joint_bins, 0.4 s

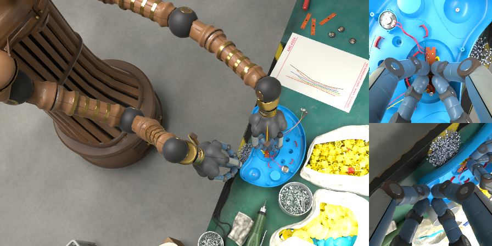R joints -20 45 29 99 -2 -107 -21, 865 -177 830, 56 24 -79, 79 13 60, 10, tips 0 -15 179, 15 0 179, 0 15 179, -15 0 179. L joints 1 80 -59 36 71 -82 92, 948 -53 791, 15 -33 -93, -49 -85 22, 11, tips 0 15 178, 15 0 178, 1 -16 179, -16 1 178. Torso joints 91. Camera 1021 -472 2180, -26 26 -93, 91 39 -15

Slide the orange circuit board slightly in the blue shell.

128 128 128 128 128 128 128 13 128 128 128 128 128 128 128 128 128 128 128 128 128 128 128 128 128 128 128 13 128 128 128 128 128 128 128 128 128 128 128 128 128
